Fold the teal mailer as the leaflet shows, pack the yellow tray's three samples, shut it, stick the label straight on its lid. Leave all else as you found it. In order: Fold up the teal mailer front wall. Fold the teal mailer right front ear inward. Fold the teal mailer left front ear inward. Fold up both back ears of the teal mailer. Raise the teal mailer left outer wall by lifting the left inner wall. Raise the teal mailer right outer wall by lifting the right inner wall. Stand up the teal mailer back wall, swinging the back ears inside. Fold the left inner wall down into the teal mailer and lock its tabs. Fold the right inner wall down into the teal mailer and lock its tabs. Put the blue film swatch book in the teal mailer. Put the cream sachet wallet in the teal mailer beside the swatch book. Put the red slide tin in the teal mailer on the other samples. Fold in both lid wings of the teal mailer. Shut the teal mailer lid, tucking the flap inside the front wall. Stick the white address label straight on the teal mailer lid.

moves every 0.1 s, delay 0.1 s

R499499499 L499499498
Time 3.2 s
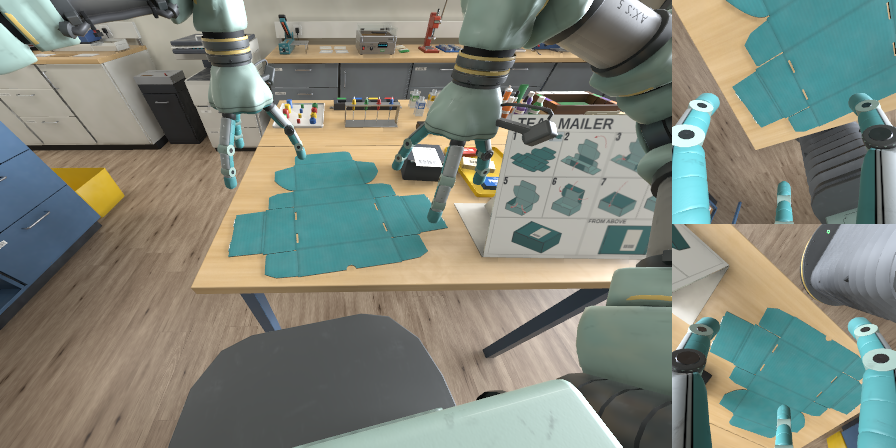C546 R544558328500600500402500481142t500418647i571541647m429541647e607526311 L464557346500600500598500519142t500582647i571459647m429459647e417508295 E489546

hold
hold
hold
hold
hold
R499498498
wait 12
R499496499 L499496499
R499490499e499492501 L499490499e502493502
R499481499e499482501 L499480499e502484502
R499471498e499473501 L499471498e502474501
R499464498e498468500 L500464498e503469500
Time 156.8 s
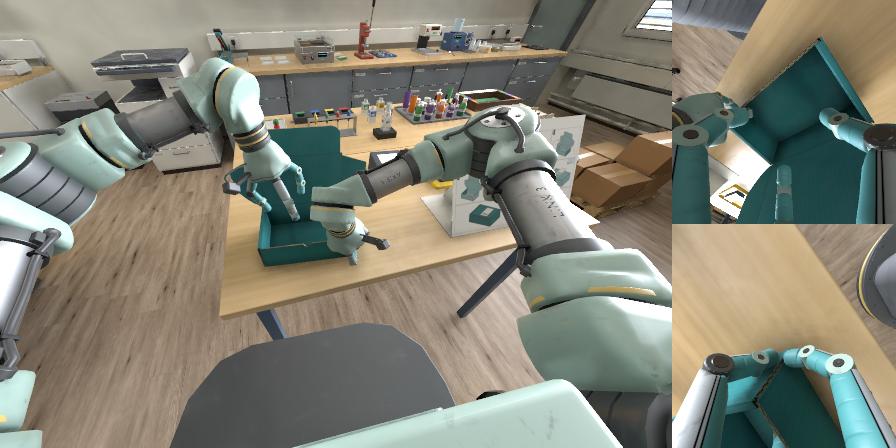C546 R511623345520593530422533447008t500485643i511501642m491505641e565544333 L468585347521598500402521504086t500551647i544475647m456475646e404541301 E489546

R488501544501494499500t501522485i488489491m507490494 L448458470500502507500
R488501545501494500500t500516491i479495486m516490488e487504502 L448458470500502507500
R488501545500494500500t500513493i481498489m513490491e486504502 L448458470500503507500
R488501544500494500500t500515492i478496487m514488489 L449457471500503508500
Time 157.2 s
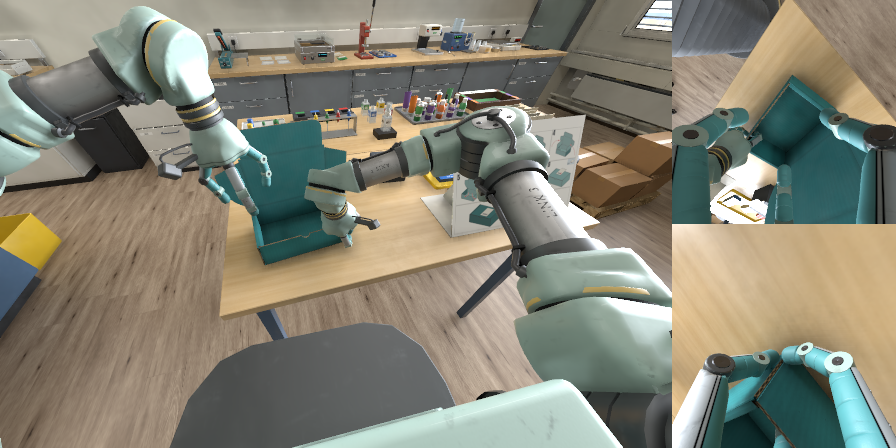C546 R507624359519593531426534442008t500486642i511500641m494508640e562544333 L452572338514599501401514506086t500551647i544475647m456475646e393530292 E489546

R488501543501494500500 L449457470500503508500
R489501539501494500500i480496488m512485489 L449457470500503508500
R491501534501494500500m513487489 L449457470500502507500
R494501525t500508496i489498494m507493495 L449457471500502507500
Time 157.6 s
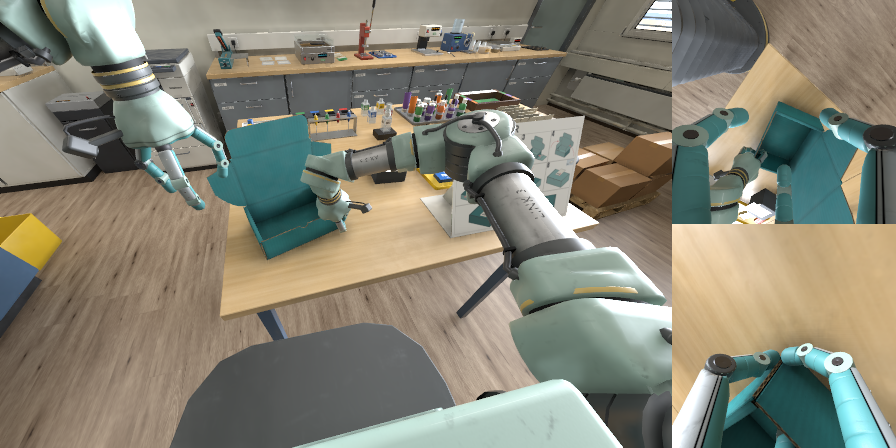C546 R503624372517593532430534437007t500487643i511499641m495509640e558546334 L435559329506600501401506509086t500551647i544475647m456475646e385520280 E489546

R497501514501497500500t500499500i499500500m499500500 L449458471500502507500
Rt500498500i501501500m498500500 L458464475500502506500
Rt500497500i502502500m497501501 L473477483
Rt500497500i503503500m496502501 L489488491
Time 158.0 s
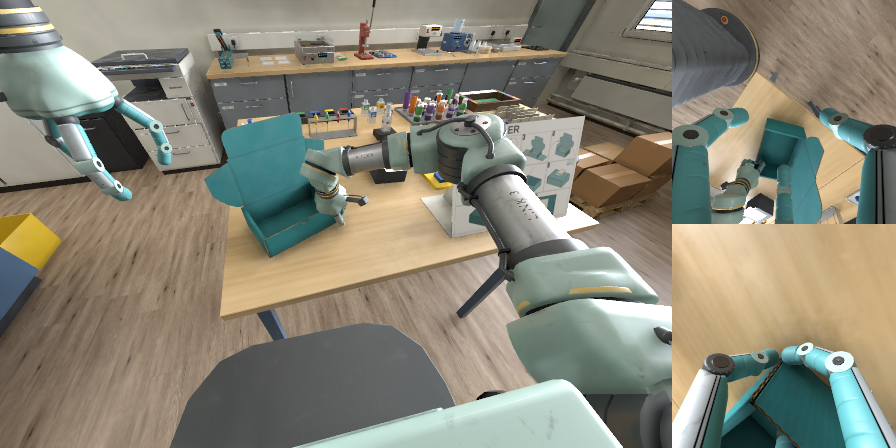C546 R502625376516593533432534435011t500484643i513500641m493510640e556547334 L420547321500600501401500511086t500551647i544475647m456475646e381511267 E489546

Rt500491501i510508502m489504503
R502490499t500490502i510509503m487504504
R501474499t500491502i509510504m487504504 L502499500500500501500
R501457499t500494502i506508503m490503503
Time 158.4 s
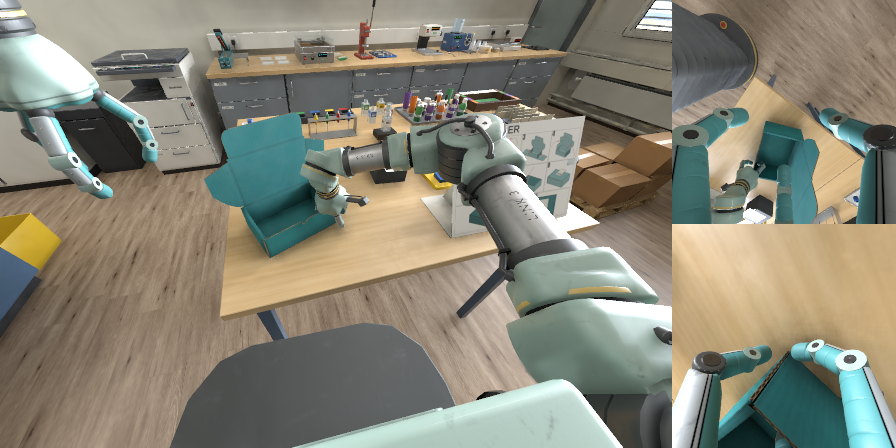C546 R503623376516593533432535435033t500474645i522509644m481514644e557545333 L419546320499600501401499512086t500551647i544475647m456475646e381511266 E489546

R501448498t500496501i504505502m493502502
R505448495499499501500t500500501i499501501m499499501
R513453489497498502500t500507498i490496497m509494497
R526461481494496503500t500502500i497499500m502498500
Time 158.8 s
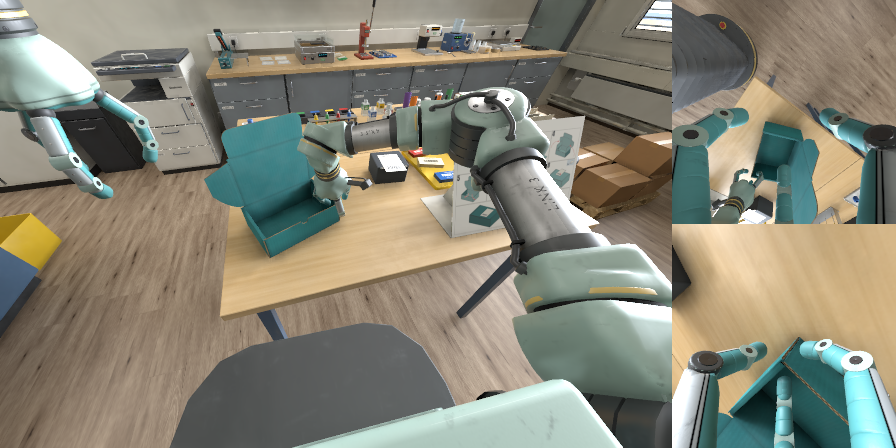C546 R504607375515593532432534435036t500473646i522512645m478513645e560535332 L419547320499600501401499512086t500551647i544475647m456475646e381510266 E489546

R539469471490495503500t500509497i488494496m511493496
R550476463488493504500t500497501i505503502m495502502
R554479459486493504500t500496502
R556480457486492505500m493504503
